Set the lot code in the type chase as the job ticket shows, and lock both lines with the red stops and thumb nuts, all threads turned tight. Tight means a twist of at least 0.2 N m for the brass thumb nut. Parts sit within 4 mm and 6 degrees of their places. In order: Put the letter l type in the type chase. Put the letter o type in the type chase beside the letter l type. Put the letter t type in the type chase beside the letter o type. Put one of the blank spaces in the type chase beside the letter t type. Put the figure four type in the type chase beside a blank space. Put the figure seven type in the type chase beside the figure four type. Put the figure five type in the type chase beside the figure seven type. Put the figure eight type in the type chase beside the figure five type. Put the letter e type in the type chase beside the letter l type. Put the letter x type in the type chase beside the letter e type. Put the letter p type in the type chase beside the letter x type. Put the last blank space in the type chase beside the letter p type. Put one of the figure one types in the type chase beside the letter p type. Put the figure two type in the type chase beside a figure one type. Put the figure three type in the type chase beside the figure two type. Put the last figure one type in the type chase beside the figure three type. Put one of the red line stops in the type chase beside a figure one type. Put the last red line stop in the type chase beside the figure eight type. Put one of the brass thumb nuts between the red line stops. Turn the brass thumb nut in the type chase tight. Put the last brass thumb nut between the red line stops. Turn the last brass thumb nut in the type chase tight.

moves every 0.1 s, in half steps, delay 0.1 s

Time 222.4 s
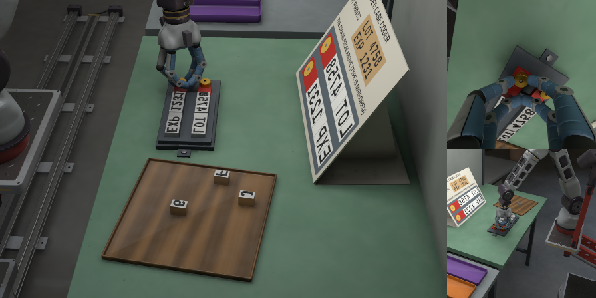C537 R475720610505599487595499531018t518483646i518517646m482506642r482494642e422584586

R486500502499614502500
R485498504502614501500
R486500506503616499500
R488500510500616500500
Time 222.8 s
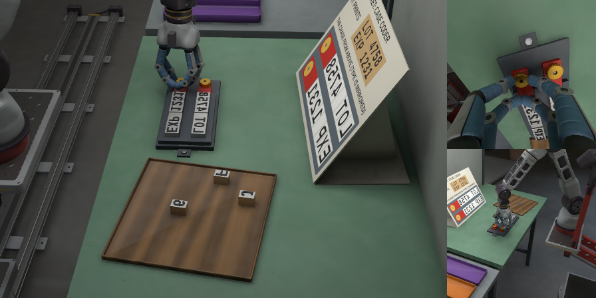C537 R472720610493599488587500452018t518483646i518518647m482506642r482494642e424585586

R489500512500614500500
R493500514502614501500
R495498513502614501500
R499500515502614501500
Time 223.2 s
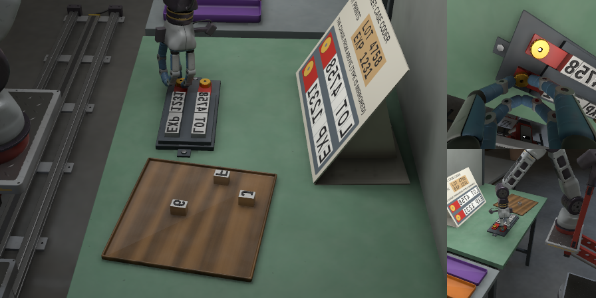C537 R470720613486599497524500403018t518484646i518518647m482506642r482494642e425585585

R501500516500614500500i499476489
R504500513500614500500
R507500513500614500500
R506498510501600498500
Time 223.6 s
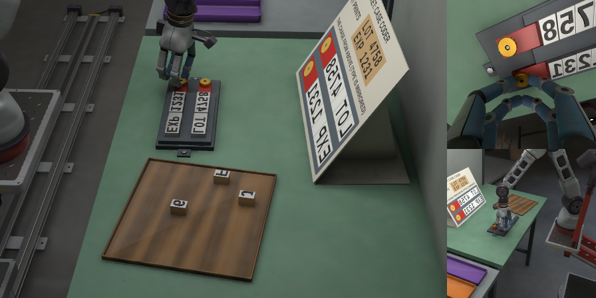C537 R471720616488599507446500416018t518483646i518518646m482506642r482494642e425584583

R505498507501578498500
R504498504500548500500
R501500503500522500500
hold
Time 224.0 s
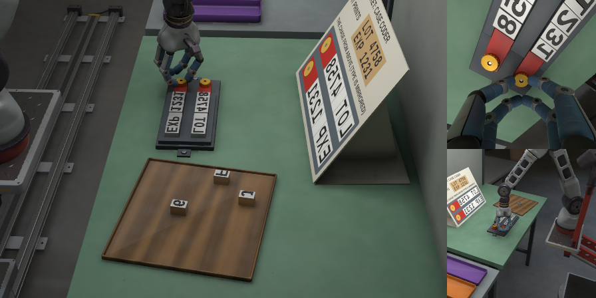C537 R472720617493599512413500451018t518483646i518518646m482506642r482494642e424583583

hold
R500500500500500500500
hold
hold
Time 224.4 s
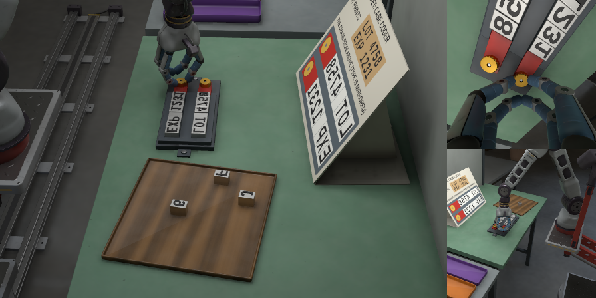C537 R472720617494599512412500453018t518483646i518517646m482506642r482494642e424583582

hold
R500500500500500500500
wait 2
Rm500491495r500510495
Rt500514494i500479491m500492495r500508495
